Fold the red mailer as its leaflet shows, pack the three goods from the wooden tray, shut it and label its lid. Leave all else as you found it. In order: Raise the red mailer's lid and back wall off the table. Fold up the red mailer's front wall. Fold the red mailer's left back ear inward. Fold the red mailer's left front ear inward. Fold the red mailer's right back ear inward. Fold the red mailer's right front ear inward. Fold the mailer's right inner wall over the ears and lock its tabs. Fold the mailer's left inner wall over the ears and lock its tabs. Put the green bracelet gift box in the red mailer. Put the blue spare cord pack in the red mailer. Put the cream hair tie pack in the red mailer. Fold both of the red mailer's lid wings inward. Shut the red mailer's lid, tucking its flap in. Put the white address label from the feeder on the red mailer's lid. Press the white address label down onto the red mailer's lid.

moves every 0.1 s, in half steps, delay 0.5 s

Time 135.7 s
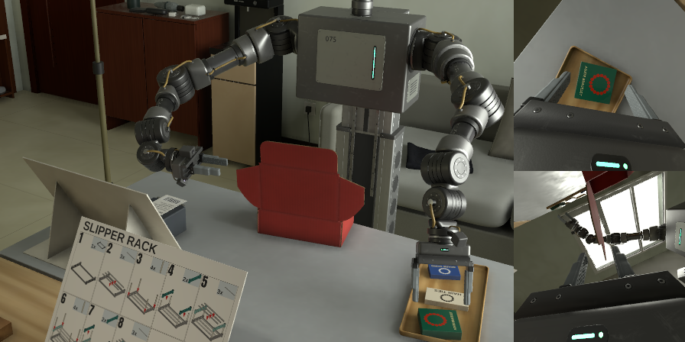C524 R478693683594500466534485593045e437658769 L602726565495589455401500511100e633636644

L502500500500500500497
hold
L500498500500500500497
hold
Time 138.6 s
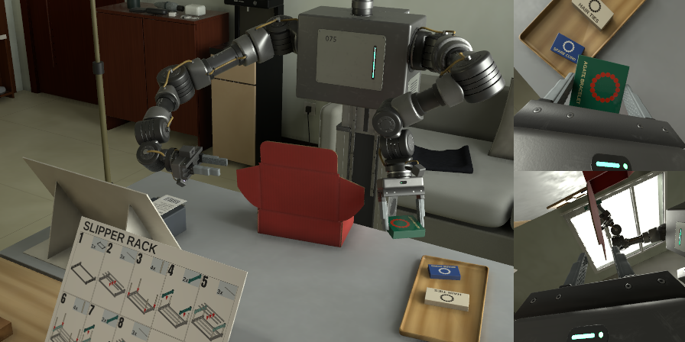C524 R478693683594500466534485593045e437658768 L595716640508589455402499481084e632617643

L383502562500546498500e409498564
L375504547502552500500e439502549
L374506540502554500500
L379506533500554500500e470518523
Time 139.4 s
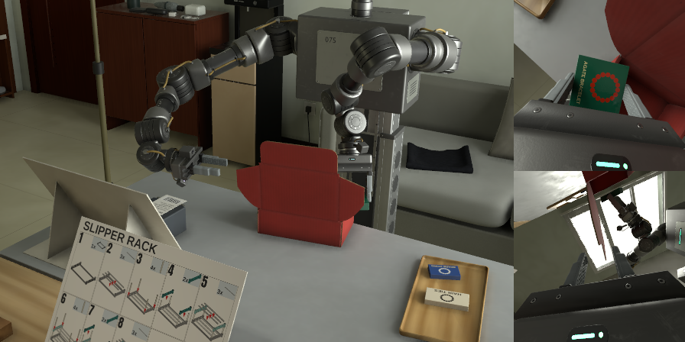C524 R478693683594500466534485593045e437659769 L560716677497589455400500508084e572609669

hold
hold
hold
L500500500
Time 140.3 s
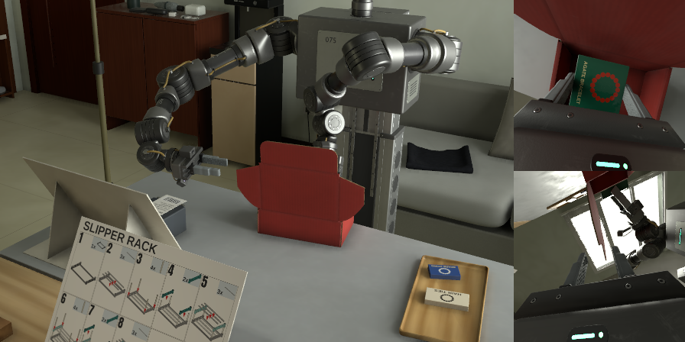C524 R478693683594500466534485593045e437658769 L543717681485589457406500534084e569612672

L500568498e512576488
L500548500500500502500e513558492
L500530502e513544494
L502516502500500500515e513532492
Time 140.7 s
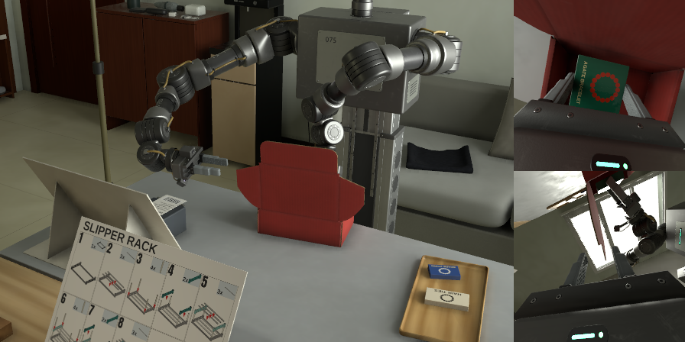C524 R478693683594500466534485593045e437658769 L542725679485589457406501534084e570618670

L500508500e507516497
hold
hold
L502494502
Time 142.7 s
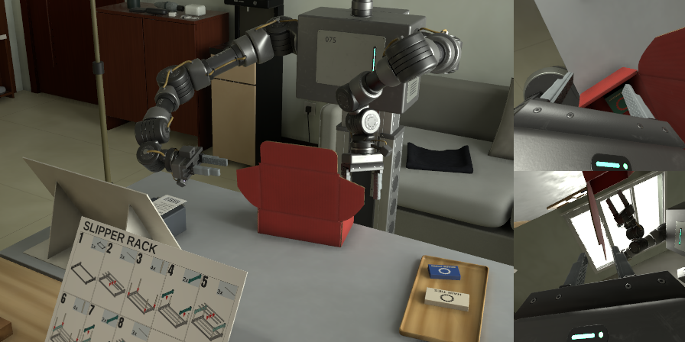C524 R478693683594500466534485593045e437658769 L580714675502597475418488444087e601609651

L556512392507472505497e640538511
L553512389508472503500
L551514389508472503497
L548512392505474505500
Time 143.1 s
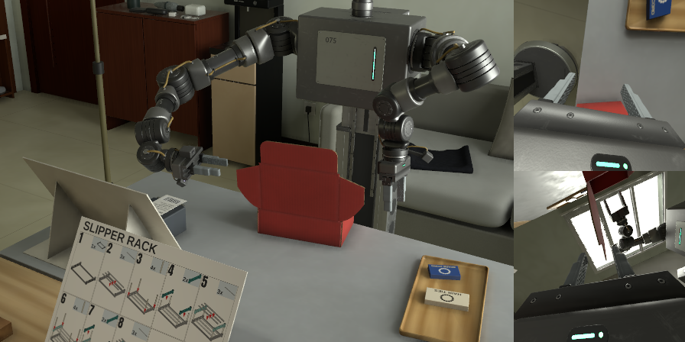C524 R478693683594500466534485593045e437658769 L597715667504599488450492414081e628611645

L545512400503474505497
L540510413504478503500
L528508440504484503497
L516504464
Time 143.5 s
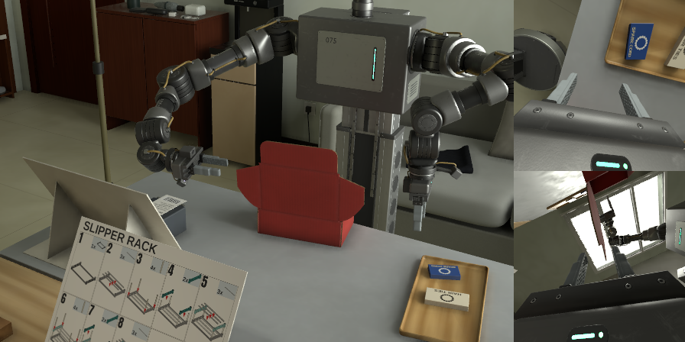C524 R478693683594500466534485593045e437659769 L609718645503600495469496405075e657617646

L505500485500496500497
hold
hold
hold
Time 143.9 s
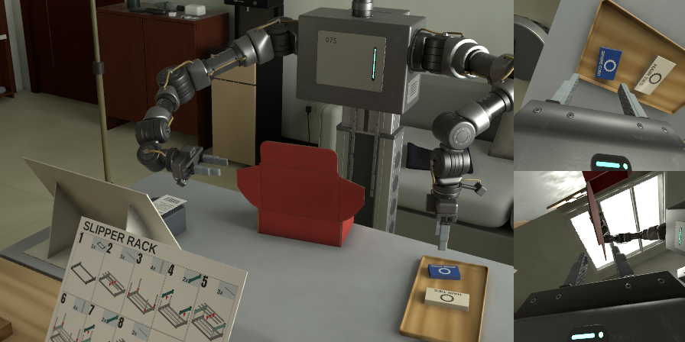C524 R478693683594500466534485593045e437658769 L618720626500600500486500401069e665620648

hold
L502534500
L504566501500498500500e487534494
L504582501e481544493
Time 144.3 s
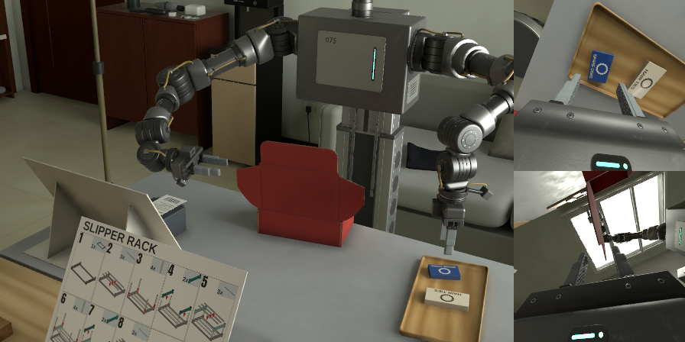C524 R478693683594500466534485593045e437658769 L619721623500600500489500401066e665620648

L502574498500500500497e481540495
L500558500
L500536500498500502500
L500518502498500502497
Le508510503
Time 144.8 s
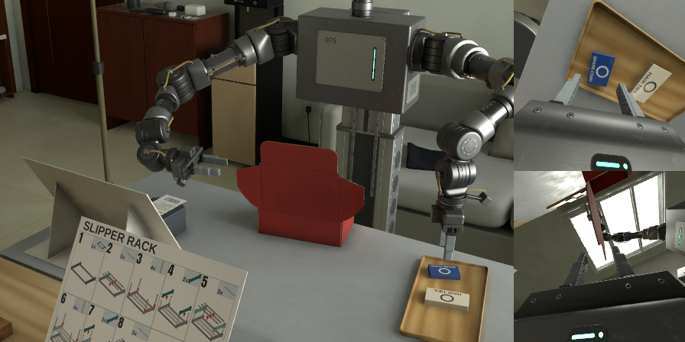C524 R478693683594500466534485593045e437658769 L620727623500600500489500401066e664624647

L500500500500500500497
hold
L500500500500500500497
hold
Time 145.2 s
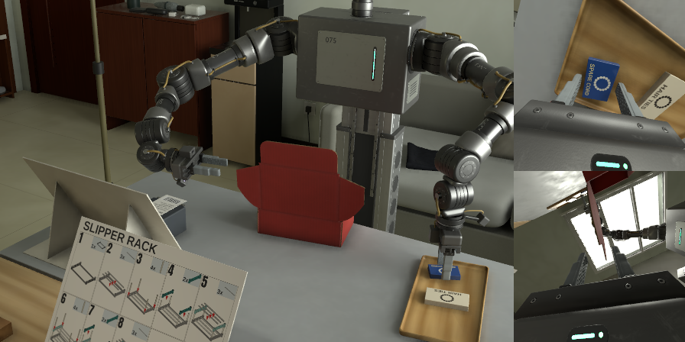C524 R478693683594500466534485593045e437658769 L620740623500600500489500401060e661631647

L500500500500500500497
hold
L500500500500500500497
hold
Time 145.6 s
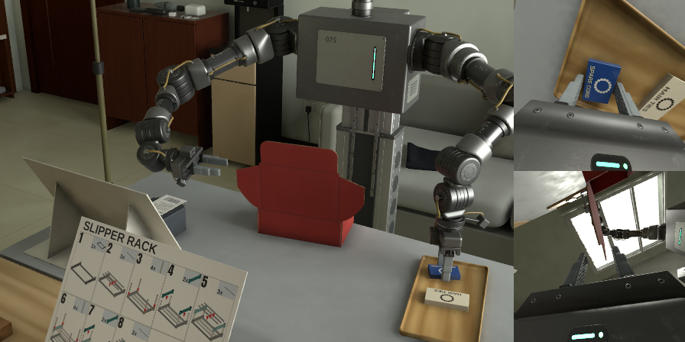C524 R478693683594500466534485593045e437658769 L620740623500600500489500401057e661632647

L500498500500500500497
hold
hold
L500492502
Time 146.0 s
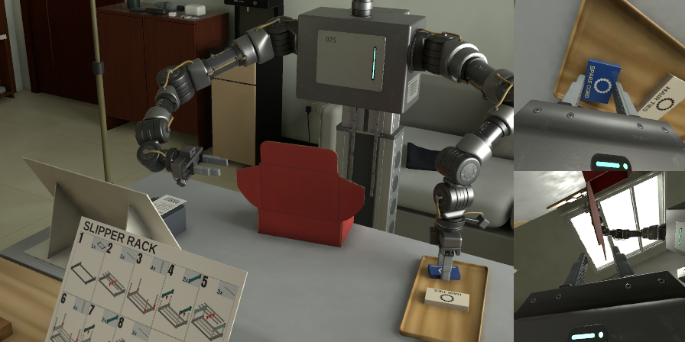C524 R478693683594500466534485593045e437658769 L620740623500600500489500401050e661632647

L496454512
L488414526500502500500
L473406554500508500500
L462422583500512500500e506454503
L453442600500514500500e488464498
L450456607500514498500e475472492
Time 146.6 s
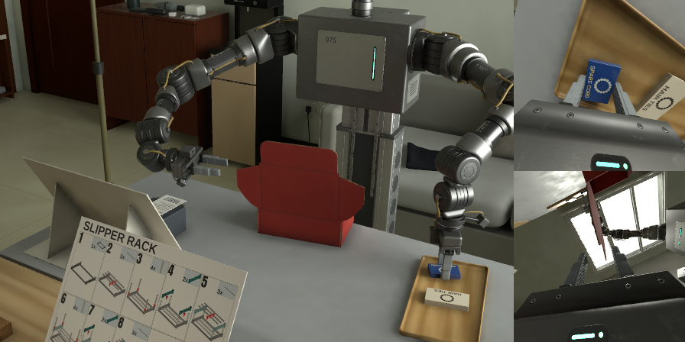C524 R478693683594500466534485593045e437658769 L620739623500600500489500401049e662632647

L449472611502514498500e453486488
L447484613502514500500e437492486
L441490614502516500500
L436490609502516500500
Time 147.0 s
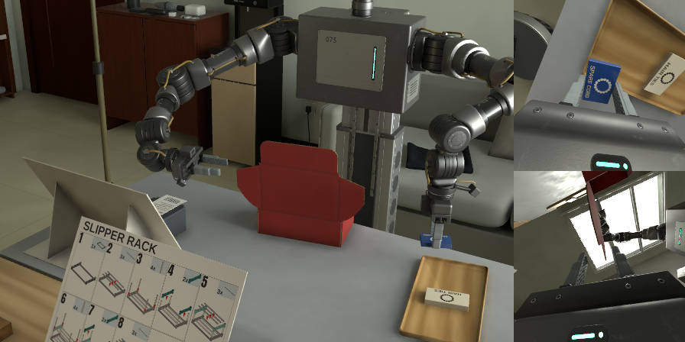C524 R478693683594500466534485593045e437658769 L614722635499600499484499401049e665623648

L422496595502512500500
L407500576
L391502559e353500508
L383502546500502500500
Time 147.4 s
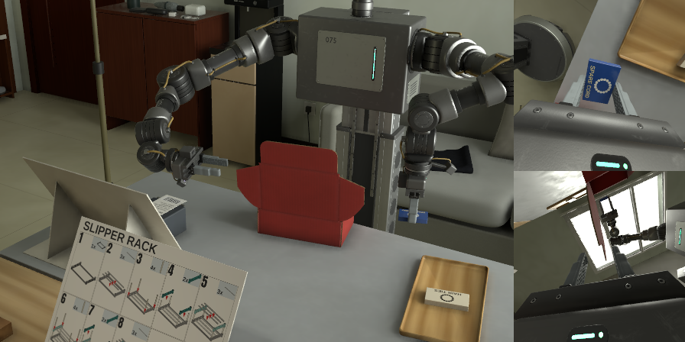C524 R478693683594500466534485593045e437658769 L603716658500600499474499403049e657619646

L380504539
L382504538
L380504537
L383504536e391504547
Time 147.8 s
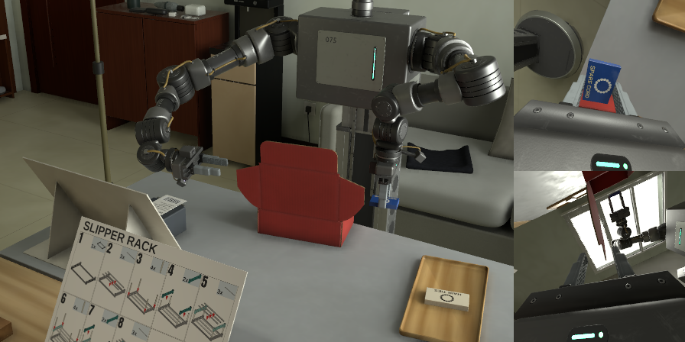C524 R478693683594500466534485593045e437658769 L586715676499600500467500405049e633619643

L382504538
L383504536
L391504535
L404504531500502500500
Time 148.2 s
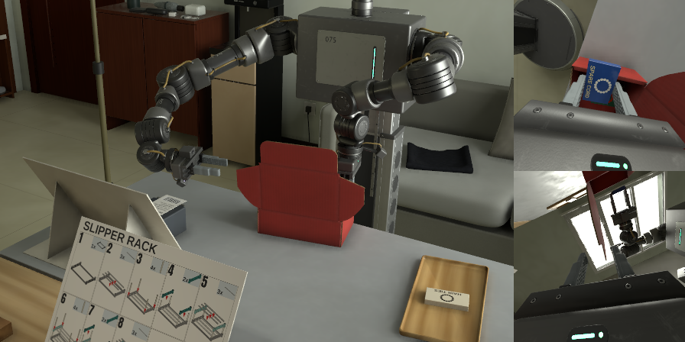C524 R478693683594500466534485593045e437658769 L558716685500600500467500406049e600621650

L434502520
L462500510
hold
L498500502
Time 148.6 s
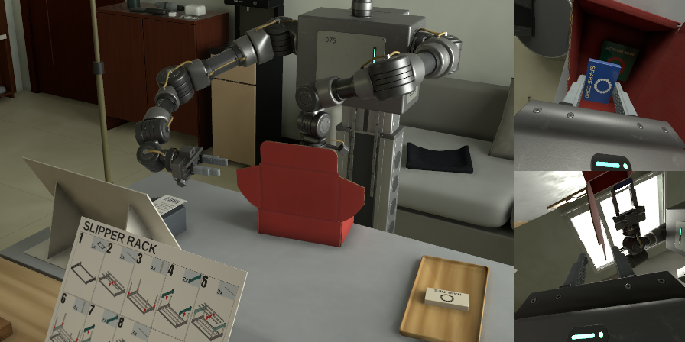C524 R478693683594500466534485593045e437658769 L534717692500600500467500406049e580622661

hold
L500500500
hold
hold
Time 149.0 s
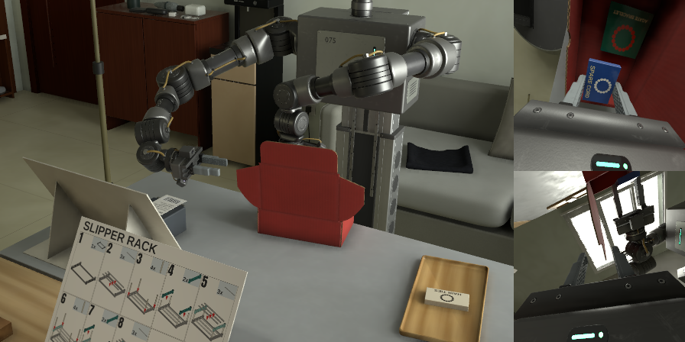C524 R478693683594500466534485593045e437658769 L525718695500600500466500406049e572623668

hold
L502498498
L502498498
hold
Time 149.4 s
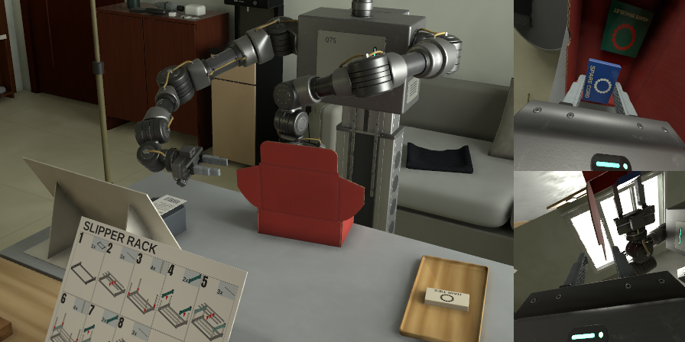C524 R478693683594500466534485593045e437658769 L525718695500600500466500406049e572623668

hold
Re500500498 L498534489e498518502
L495568483e495544505
L496584485e495558507
L497580491e499554508
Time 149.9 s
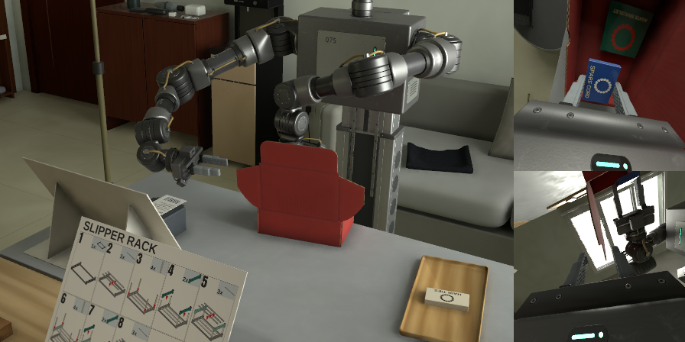C524 R478693683594500466534485593045e437658769 L525718695500600500466500406049e572623667

L499568496
L500550500
L500530500
L500516500500500502515
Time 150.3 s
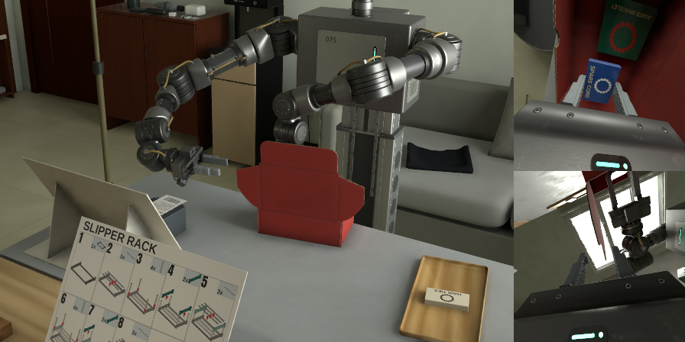C524 R478693683594500466534485593045e437658769 L524728692500600500466500406049e572630668

hold
L502504500
hold
L500492500
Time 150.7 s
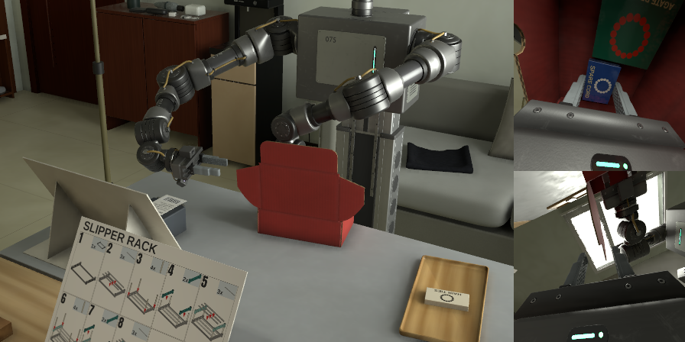C524 R478693683594500466534485593045e437658769 L524739692500600500466500406049e571637670

L500456500
L502414500500500500505
L510384504e511416480
L525380506e524410480
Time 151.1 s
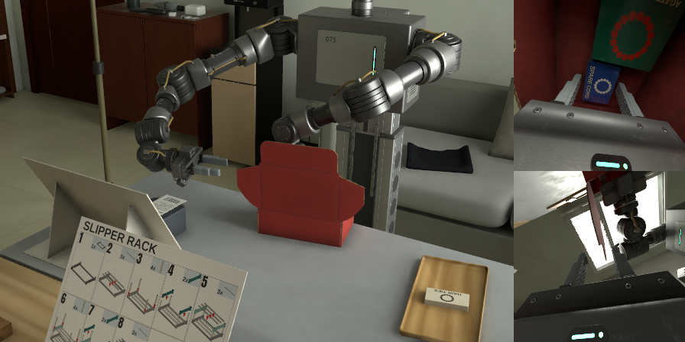C524 R478693683594500466534485593045e437658769 L524741692499600500466500406064e571639670

L566418493e551432458
L605460475
L630490462
L636500459
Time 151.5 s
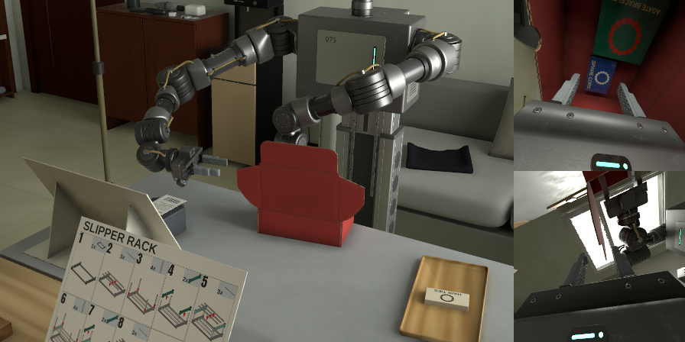C524 R478693683594500466534485593045e437658769 L524729692499600500466499406069e572634668

L634500461
L630498462e617492454
L632498463e624488461
L632500461
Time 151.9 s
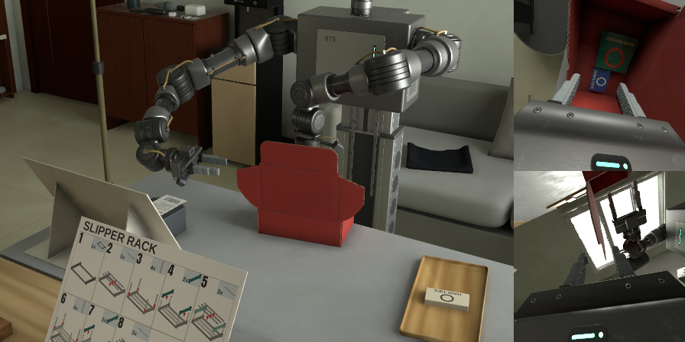C524 R478693683594500466534485593045e437658768 L543715689499600499466499406069e587620656

L629500454
L620500445
L598504421500498498500
L574508396e620496507
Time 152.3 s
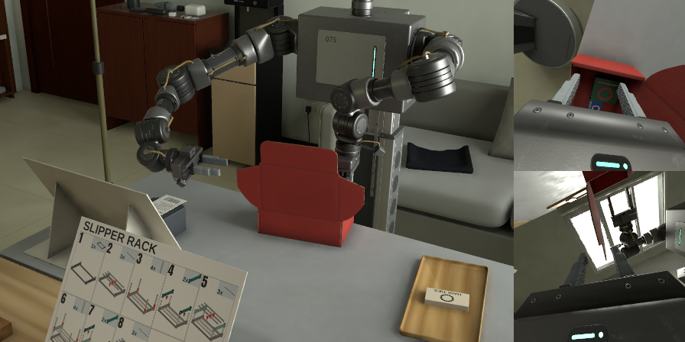C524 R478693683594500466534485593045e437658769 L566715681499600499466499406069e606619648

L548508378
L535510370
L527510369500498500500
L528510367
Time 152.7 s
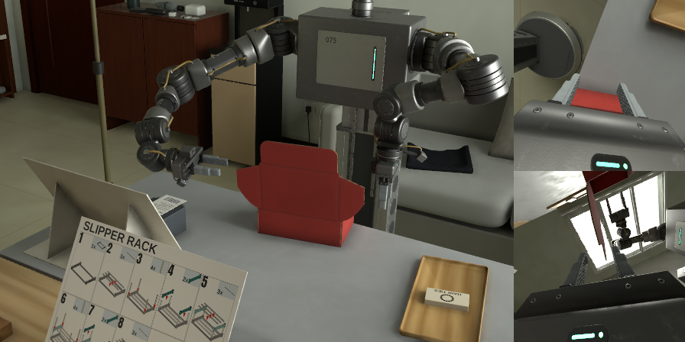C524 R478693683594500466534485593045e437658769 L592715671499600500466500406069e635619643

L528510365
L526510364e481500495
L525510368498498500500
L524510368
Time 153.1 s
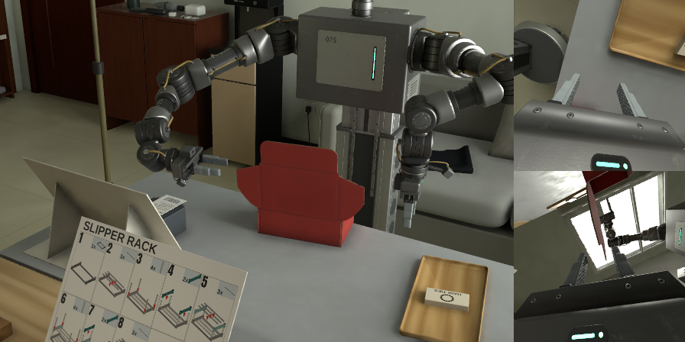C524 R478693683594500466534485593045e437658769 L602717646500600500467500406069e655619645

L522510378
L518508389
L513506423
L505504458e462524496
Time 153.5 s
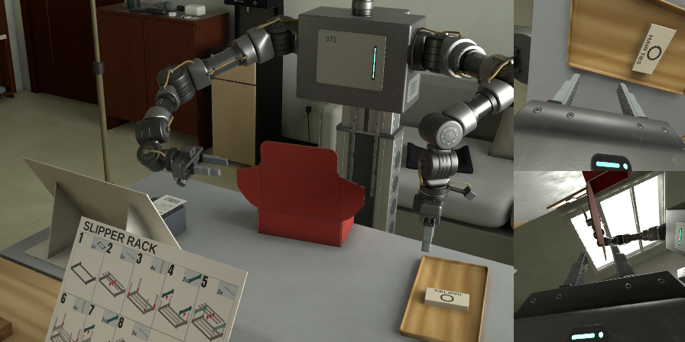C524 R478692683594500465534485593045e437658769 L608718619499600501468501405069e656620645

L499500484
hold
hold
hold
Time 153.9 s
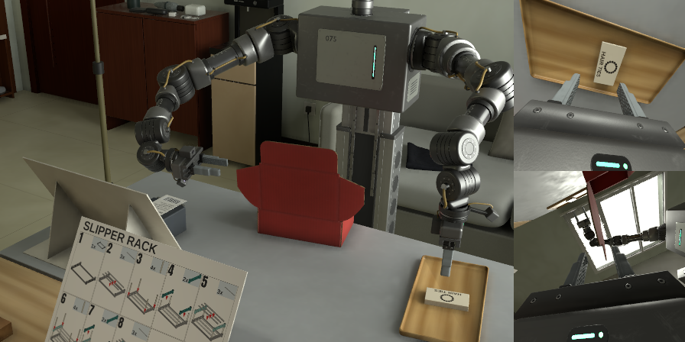C524 R478693683594500466534485593045e438658768 L613720595499600501468500405069e644623643

hold
hold
L498500502
hold
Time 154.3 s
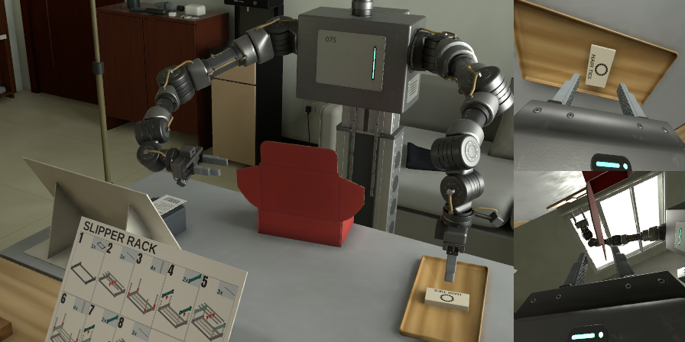C524 R478693683594500466534485593045e437658769 L614721592499600500468500405069e639627643

hold
L500500502
hold
hold
L504534501
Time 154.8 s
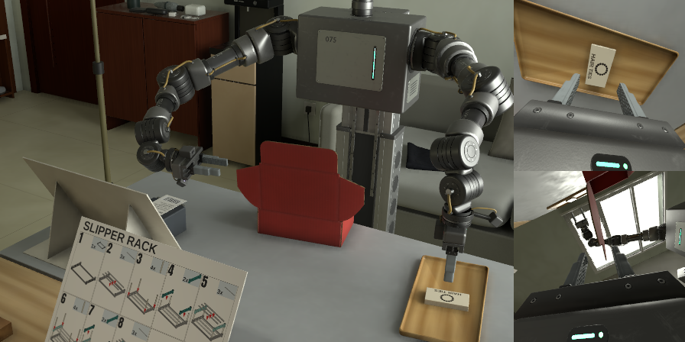C524 R478693683594500466534485593045e437658769 L613721592499600500468500405069e639627643

L506566499
L504584499
L500572498500498500497
L500558502
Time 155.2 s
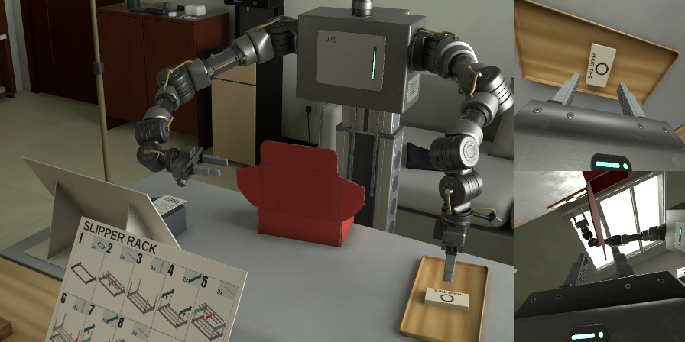C524 R478693683594500466534485593045e437658769 L613721592499600500468500405069e639627643

L500538500498500500500
L500518500498500500497
hold
L500500500500500500497
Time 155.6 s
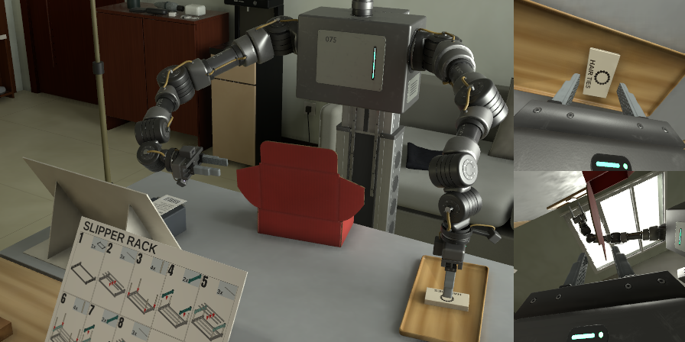C524 R478693683594500466534485593045e437658769 L614735592500600501469500405069e635637644

hold
L500500500500500500497
hold
L500498500500500500497
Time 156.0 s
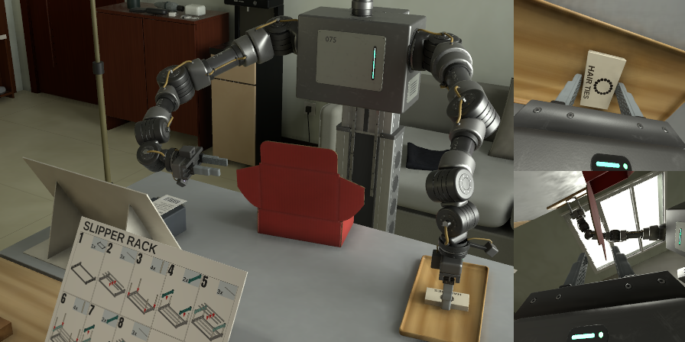C524 R478693683594500466534485593045e437658769 L614740592500600500469500405063e633641645

hold
L500500500500500500497
L500500500
hold
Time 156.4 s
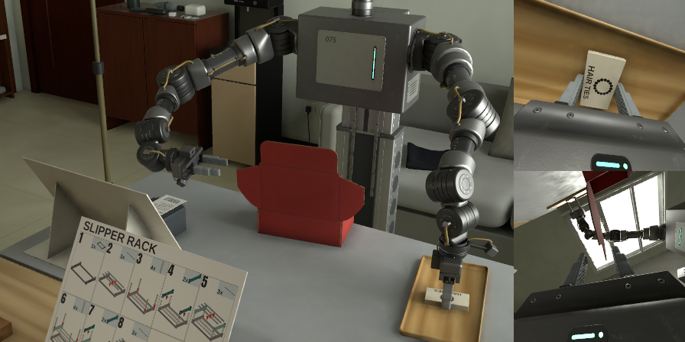C524 R478693683594500466534485593045e437658769 L614740592500600500469500405057e633641645

L500492502
L497454516
L493416533
L487410567
L480432600500502500500e586436504
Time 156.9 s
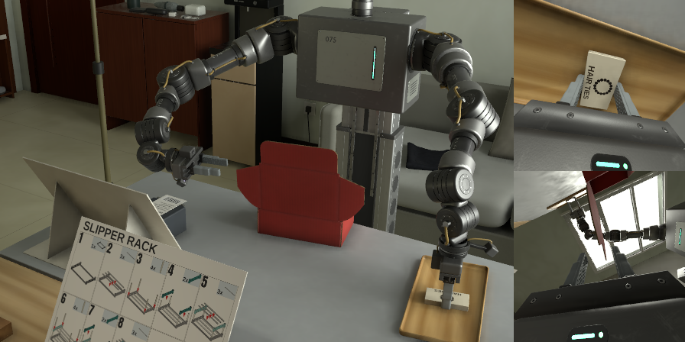C524 R478693683594500466534485593045e437658769 L614740592500600500469500405054e632642645

L475450616e571452510
L474458619502502500500
L472466621
L474478625
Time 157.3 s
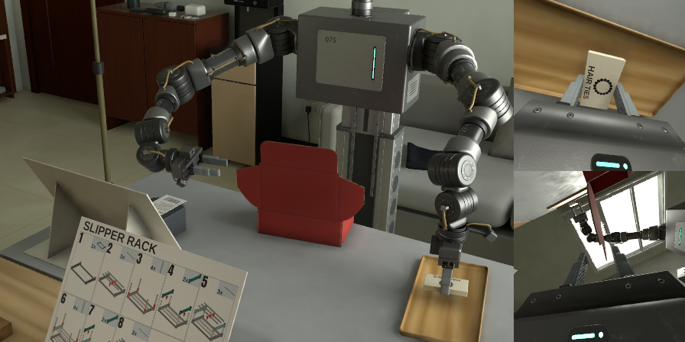C524 R478693683594500466534485593045e437658769 L613730596500600500469499405054e640634644

L473484627502502500500
L473490627e494496499
L473494629e479494494
L471496629502502498500
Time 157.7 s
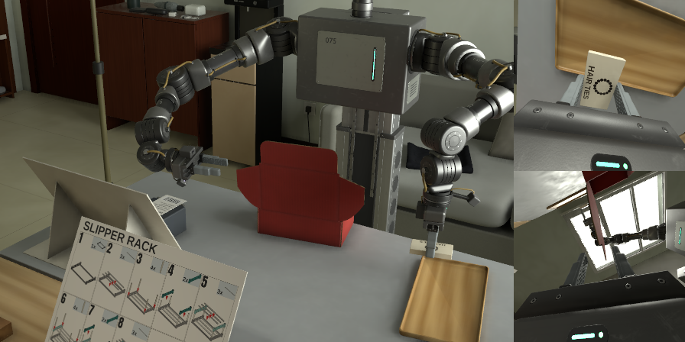C524 R478693683594500466534485593045e437659769 L608719619500600499468499405054e655623645

L465496626
L454498620e407492487
L429500598e374480492
L405502576
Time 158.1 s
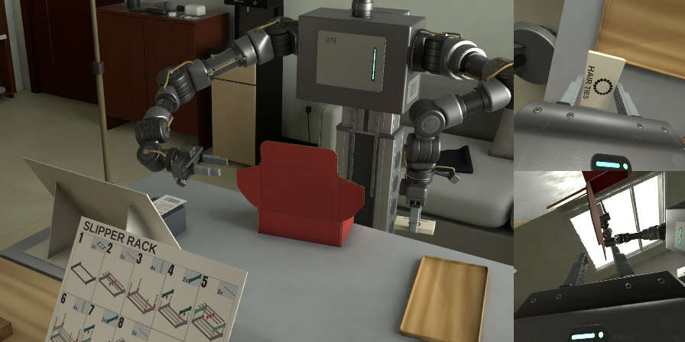C524 R478693683594500466534485593045e437659769 L602716644499600499467499406054e658622646

L386504554
L378506541
L377506533
L379506533e385506532
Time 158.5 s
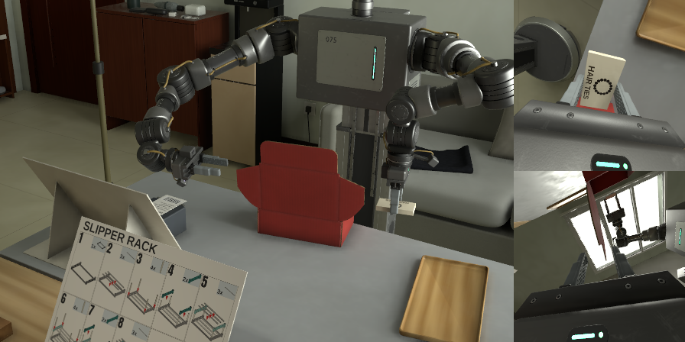C524 R478693683594500466534485593045e437658769 L592715671500600499466499406054e638620643

L386506530e397504536
L398506526500502502500e413506536
L430504519e443504525
L462502512
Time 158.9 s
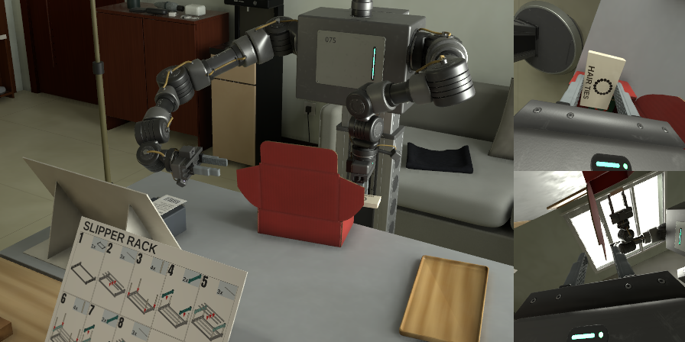C524 R478693683594500466534485593045e437658769 L568717680501600500466500406054e610622647

L485500504
hold
hold
hold
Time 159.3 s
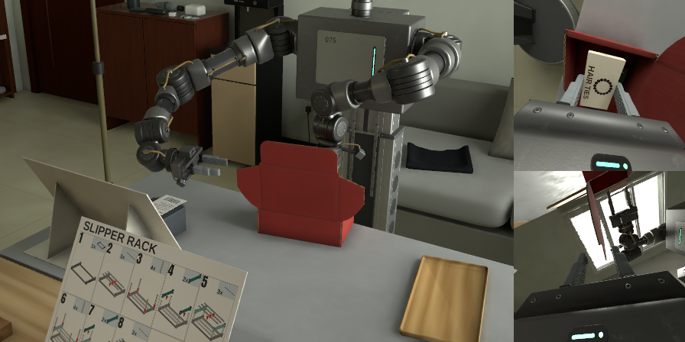C524 R478693683594500466534485593045e437658769 L548718685500600500466500406054e595622653

hold
hold
L502498498
hold
hold
